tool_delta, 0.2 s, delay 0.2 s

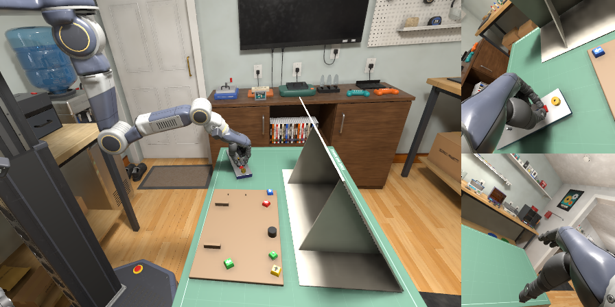R -226 221 105, 56 77 -32, 67 -64 -38, 96, tips 15 -12 123, 21 106 124, 4 106 125, -13 107 122, -28 104 102. L 6 435 692, 1 100 0, -97 1 -23, 0, tips 15 -38 124, 16 -54 124, 6 -43 74, -10 -40 66, -21 -39 59. Base. Camera 471, -4 49 87, 100 7 0

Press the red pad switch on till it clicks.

R499500500t500500500i500500500m500500500r500500500 L500502514500500500500t500496499i500504499m500500495r500499495l501499496 B500500500
